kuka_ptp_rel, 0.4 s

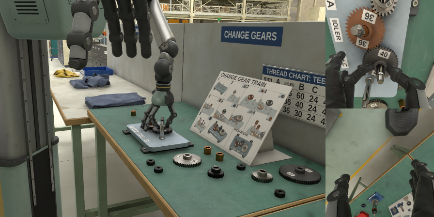R joints -5 122 11 129 -71 27 48, 375 -396 422, 0 0 -100, 0 100 0, 126, tips 0 -75 145, 23 74 147, 0 74 147, -23 74 147. L joints 61 91 -119 123 -37 -27 -35, 207 426 63, 0 0 -100, 80 60 0, 21, tips 0 21 144, 23 -78 145, 0 -17 145, -23 -78 145. Torso joints 938. Base. Camera 553 -763 450, -27 93 -25, 96 28 2

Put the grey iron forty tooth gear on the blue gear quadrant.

L: PTP_REL {A1 0.53, A2 1.10, A3 0.84, A4 1.03, A5 -1.59, A6 0.13, A7 0.33}
L: GRIP(23.5)
L: SET_thumb({thumb_x 0.0, thumb_y 23.2, thumb_z 10.0})
L: SET_middle({middle_x 0.0, middle_y -33.1, middle_z 18.0})
